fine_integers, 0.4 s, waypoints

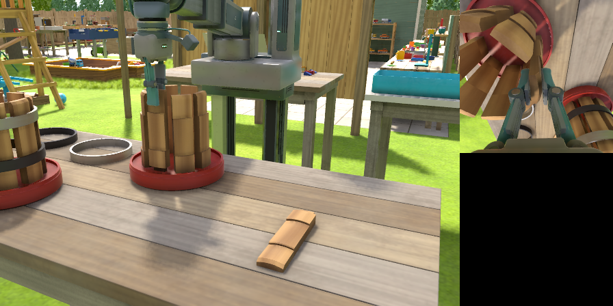R 759 135 201, 0 0 -100, 100 -1 0, 13. Base. Camera 1505 651 372, -86 -39 -32, -42 91 0
75910,13463,20109,22354,22035,-27,1301,0,0,0

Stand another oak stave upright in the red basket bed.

75899,13469,19306,22398,22083,6,30,-3,16,0
